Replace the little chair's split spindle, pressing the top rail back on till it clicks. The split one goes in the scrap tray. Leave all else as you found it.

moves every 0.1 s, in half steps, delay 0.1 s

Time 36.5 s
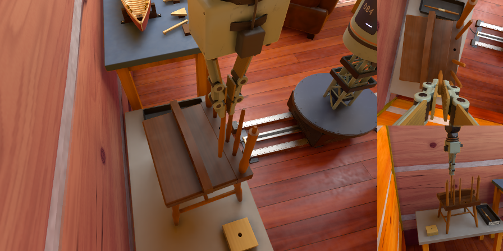C555 R512596338499600499595501532008e595457402

R473502606503500499500
R503506593
R532514577
R545512548
R533508523
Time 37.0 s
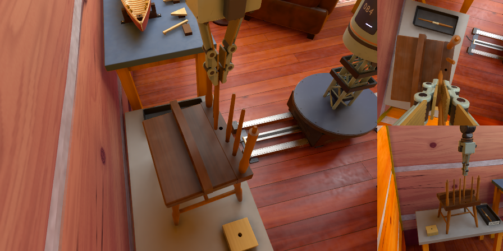C555 R514599360499600498595502532008e597447415

R519506506
hold
hold
hold
hold
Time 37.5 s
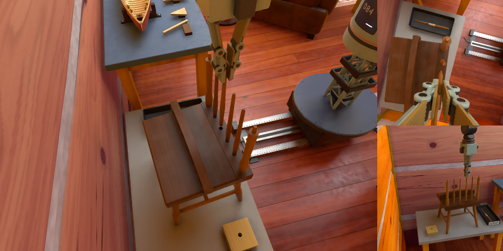C555 R516599361500600500595500532008e597447414

hold
R501502498
R500506496
R500510496
R499512497
R501510498
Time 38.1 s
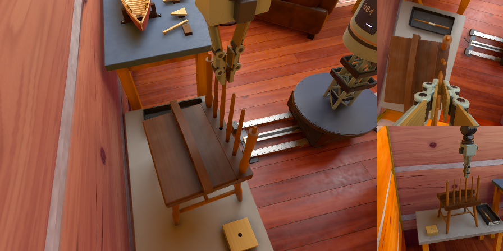C555 R516601360500600500595500532008e596448413

R500510500
R500512500
R500512500
R502512501
R504510502
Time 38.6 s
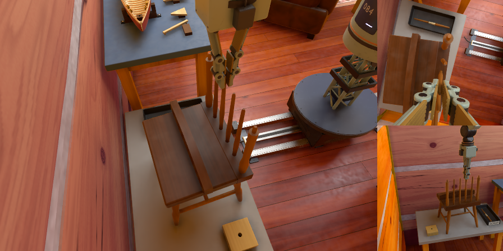C555 R516604360500600500595500532008e596449413

R503516503
R502518501
R502522501
R500500500500500500500
hold
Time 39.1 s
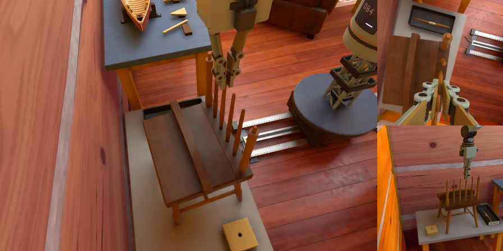C555 R517605361499600500595501532008e596449413

hold
hold
hold
hold
R500504500501486498500
R500510500501472498500
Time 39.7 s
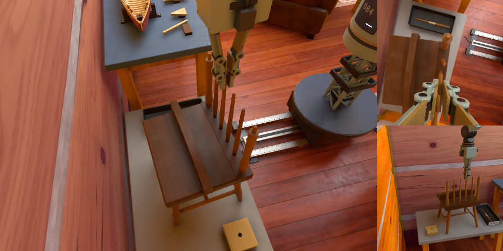C555 R517605361499600500593501536008e596449413

R500516500501466498500
R502522501501470498500
R502528501501492498500
R502532501500518500500
R502534501500532500500
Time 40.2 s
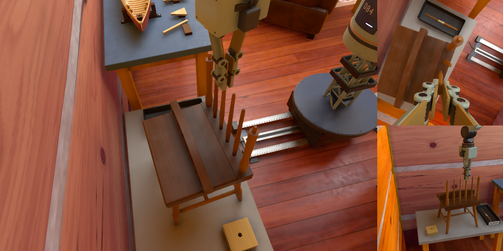C555 R517606361500600500589500547008e595450412

R502534501501536498500
R502532501501536498500
R502532501500530500500
R504530502500506500500
R504530502501484498500
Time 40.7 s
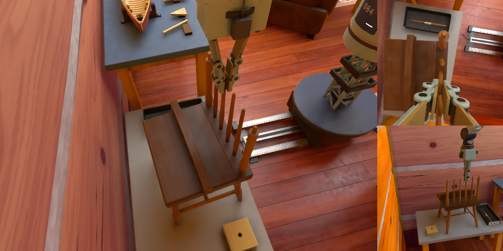C555 R517609360499600500597501524008e594452412

R502526501501482498500
hold
hold
R503526503
R505532504
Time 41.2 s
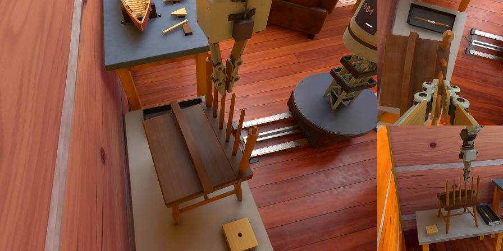C555 R517610360500600500595500532008e594452412

hold
R503526503
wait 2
R502512501
R500500500501500498536
R501498498
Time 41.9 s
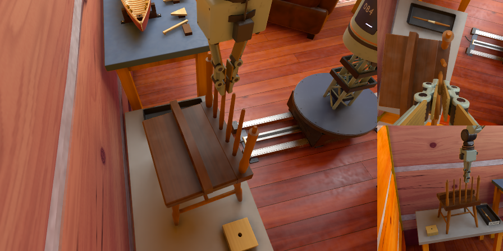C555 R517611361500600500595500532008e594452412

R500496500
hold
hold
hold
hold
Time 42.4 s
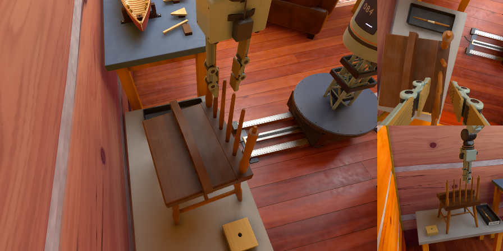C555 R517610361500600500595500532045e594452412

hold
R500486500
R500468500
R499438497
R492422494
R460434476
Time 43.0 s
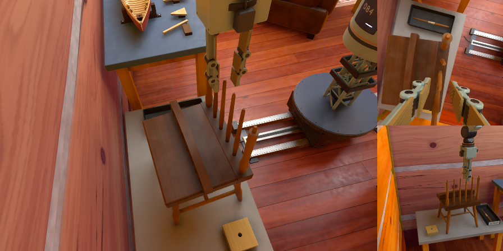C555 R516601360500600500595500532045e597447414

R427470457
R408512445
R412538447
R424566454
R439592465
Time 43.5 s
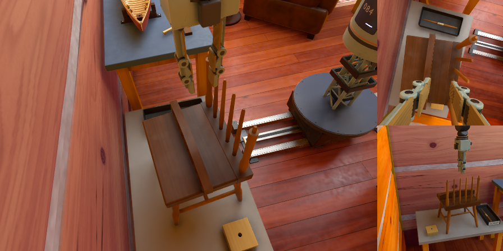C555 R497598349502600501595498532045e584468406

R463608480
R481614489
R493610497
R498600499
R500576500
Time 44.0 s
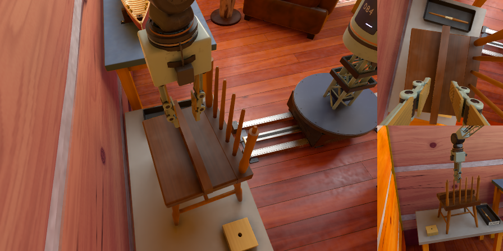C555 R490626345502600501595498532045e576487401

R502550501
R500520500
hold
hold
hold
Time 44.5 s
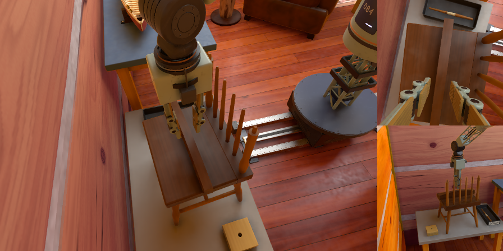C555 R490635345500600500595500532045e575490400

R501514503
R501528503
R500546500
R500558500
R500564500
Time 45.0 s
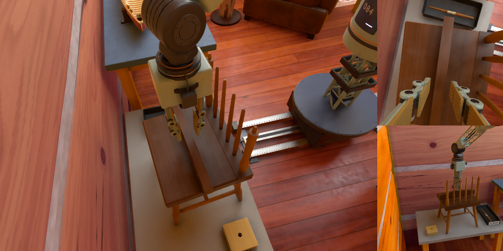C555 R490642345500600500595500532045e573495399

R500560500
R500546500
R500532500
R500516500
hold
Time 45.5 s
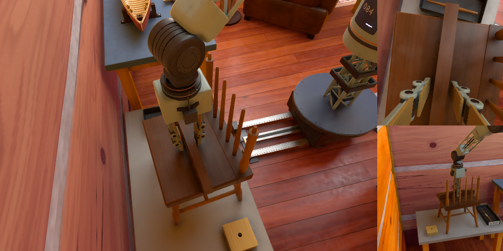C555 R491654345501600500595499532045e571502398

hold
R500498500500500500460
R500500500500500500460
R500500500500500500460
hold
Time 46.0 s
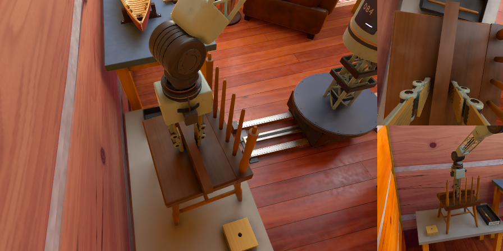C555 R490655345500600500595500532042e571502398

R500500500500500500464
hold
hold
hold
R500486500
R500468500
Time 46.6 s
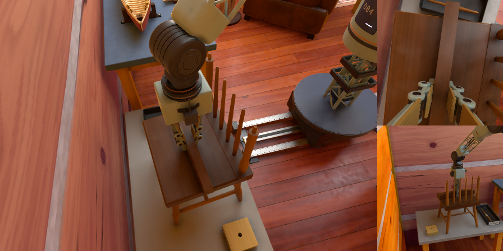C555 R491654345500600500595500532024e571501398

R502438501
R506414502
R507394503
R507386503
R510388502
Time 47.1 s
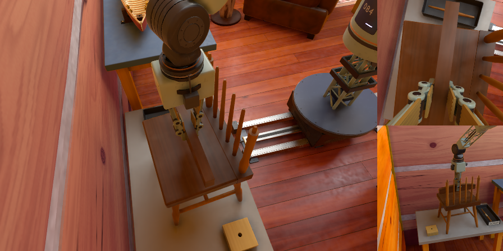C555 R491634346499600499595501532024e577485401

R510388502
R509386504
R511386505
R525392509
R542402514
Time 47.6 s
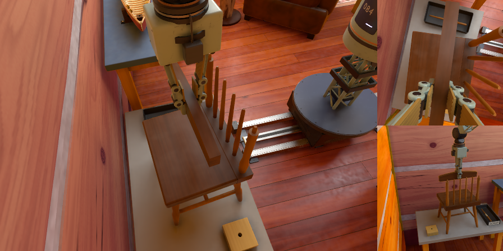C555 R495604347500600499595501532024e585466406

R568422523
R588448529
R591482531
R579508528
R549526517
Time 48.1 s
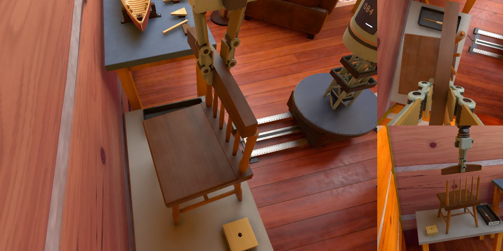C555 R514590353498600499595502532024e600445412

R521530507
R504520502
hold
hold
hold
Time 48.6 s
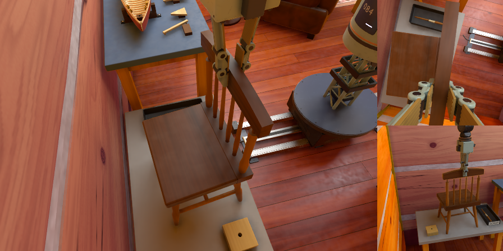C555 R519595355501600500595499532024e600446412

hold
hold
R501506498
R501512498
R500516500
R500518500
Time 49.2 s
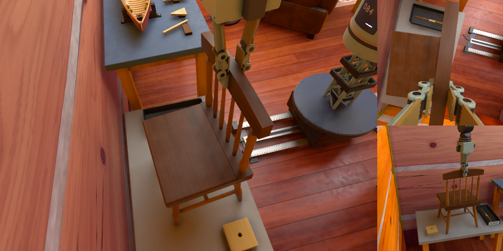C555 R519597355500600500595500532024e599447411

R500520500
R500520500
R500518500
R500518500499500502500
R500516500
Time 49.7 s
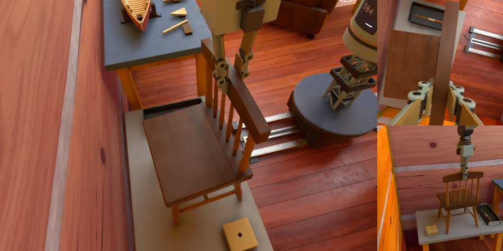C555 R519602355500600500595500532024e597449410

R500520500
hold
hold
R500512500
R500504500
R500500500
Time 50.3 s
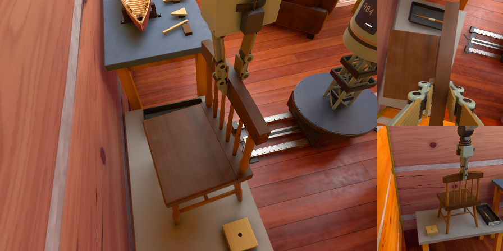C555 R519603355500600500595500532024e597449410

R500496500
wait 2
R500498500500500500535
hold
R500486500
R500470500
R500446500
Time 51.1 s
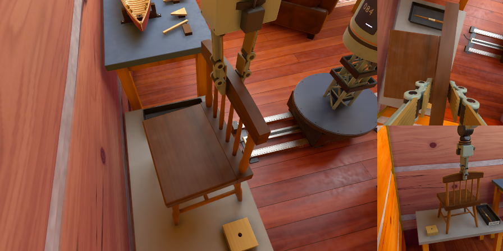C555 R519599355500600500595500532049e598448411

R500426500
R502414501
R502418501
R500440500
R498462499
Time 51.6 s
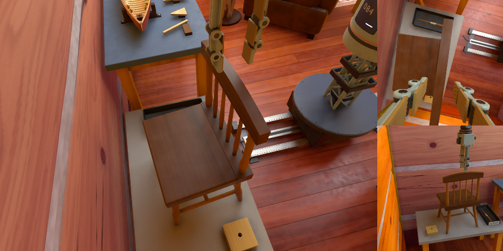C555 R519579355500600499595501532059e605439415

R500486500
R500498500
hold
hold
hold
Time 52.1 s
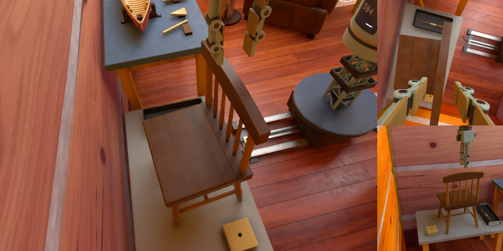C555 R519577355500600500595500532060e605439415

hold
hold
hold
hold
hold
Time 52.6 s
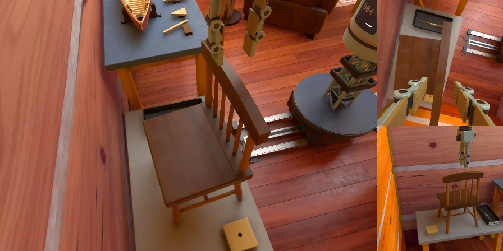C555 R519577355500600500595500532060e605439415

done
